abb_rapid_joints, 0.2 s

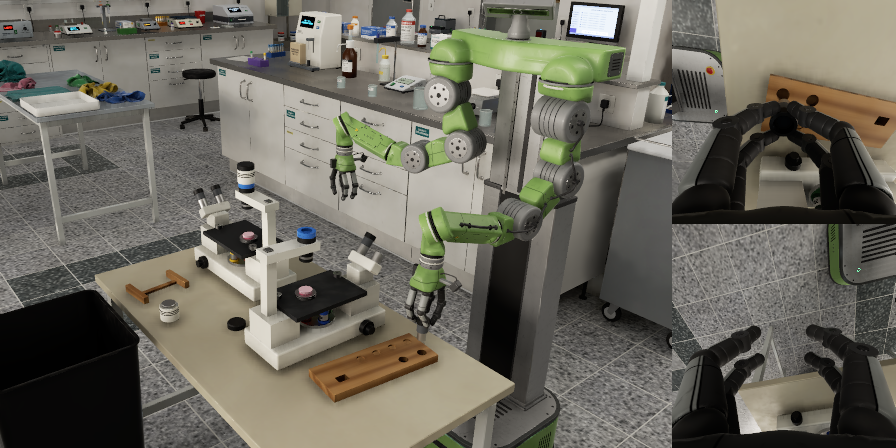R joints 75 -26 81 52 129 135 -25, 179 -571 161, 0 0 -100, 20 98 0, 50, tips 19 -33 147, 18 33 146, -18 33 146, -18 -33 146. L joints -4 -10 55 62 134 128 -36, 516 171 118, 7 0 -100, 99 10 7, 6, tips 19 11 146, 18 -12 146, -18 -13 146, -18 12 146. Torso joints 713. Base. Camera 1575 1134 976, -57 -72 -39, -79 62 2
T_ROB_R: MoveAbsJ [75.5,-26.5,80.8,52.3,129.4,135.5,-24.8], vmax, fine, tool0;
T_ROB_R: g_MoveTo 49.6;
T_ROB_R: Set_thumb [18.7,-32.9,146.6];
T_ROB_R: Set_index [18.4,32.7,146.4];
T_ROB_R: Set_middle [-18.4,32.7,146.4];
T_ROB_R: Set_ring [-18.4,-32.6,146.4];
T_ROB_L: MoveAbsJ [-3.6,-10.2,54.6,61.8,134.0,127.9,-36.5], vmax, fine, tool0;
T_ROB_L: g_MoveTo 6.4;
T_ROB_L: Set_thumb [18.9,10.5,146.3];
T_ROB_L: Set_index [18.4,-11.9,146.4];
T_ROB_L: Set_middle [-18.4,-12.6,145.9];
T_ROB_L: Set_ring [-18.4,11.8,146.2];
Set_torso [713.4];
Set_base [0.0,0.0,0.0];

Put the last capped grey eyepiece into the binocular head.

T_ROB_R: g_MoveTo 50.4;
T_ROB_R: Set_thumb [18.7,-33.4,146.6];
T_ROB_R: Set_index [18.4,33.4,146.4];
T_ROB_R: Set_middle [-18.4,33.4,146.5];
T_ROB_R: Set_ring [-18.4,-33.4,146.4];
T_ROB_L: MoveAbsJ [-8.4,-21.2,62.6,72.9,131.2,130.1,-40.5], vmax, fine, tool0;
T_ROB_L: g_MoveTo 0.0;
T_ROB_L: Set_thumb [17.9,-1.5,140.3];
T_ROB_L: Set_index [18.4,7.1,137.4];
T_ROB_L: Set_middle [-18.4,4.4,137.9];
T_ROB_L: Set_ring [-18.4,-6.2,137.2];
